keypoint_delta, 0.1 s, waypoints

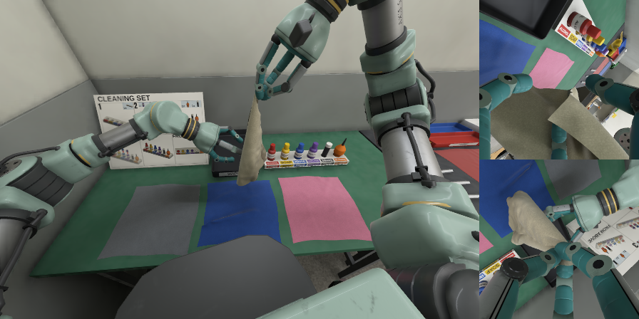R 55 134 360, -48 87 7, -54 -35 77, 0, tips 0 -5 147, 9 -2 148, 0 7 147. L -7 343 407, 80 59 14, 14 -40 91, 65, tips 0 40 147, 35 -20 147, -35 -21 147. Base. Head -17 43. Camera 508, 0 69 73, 100 0 0

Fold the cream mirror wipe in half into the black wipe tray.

R500500500524516465475484534t500528480i462485468m530475467 L499499493491508498501496523t500493500i493504500m506504500 B500501500 E500500
